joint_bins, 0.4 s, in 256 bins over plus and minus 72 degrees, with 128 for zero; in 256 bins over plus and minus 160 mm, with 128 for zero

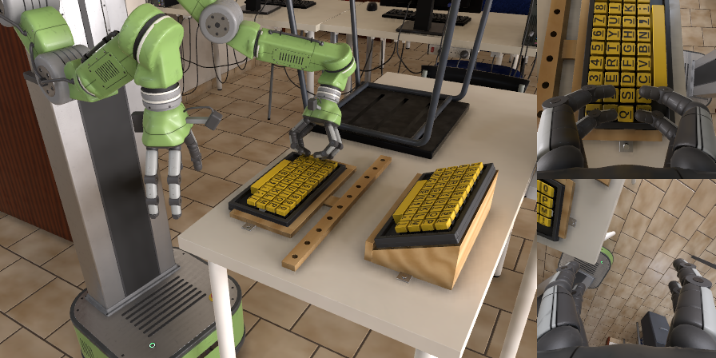R joints 1 0 28 91 108 163 162, 479 -197 209, 1 2 -100, 57 -82 -1, 126, tips 18 -74 147, 18 74 147, -18 74 147, -18 -74 147. L joints 33 -11 40 48 68 -113 10, 414 264 42, 8 -55 -83, -99 -15 0, 28, tips 18 23 131, 18 -22 131, -18 -20 129, -18 20 130. Torso joints 806. Base. Camera 1092 -634 653, -58 63 -51, 75 66 -4

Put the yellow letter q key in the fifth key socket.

128 128 129 127 127 129 127 255 128 128 128 128 128 128 128 128 128 128 128 128 128 127 128 132 130 125 131 55 128 125 128 128 129 128 128 128 129 128 128 129 127 128 128 128
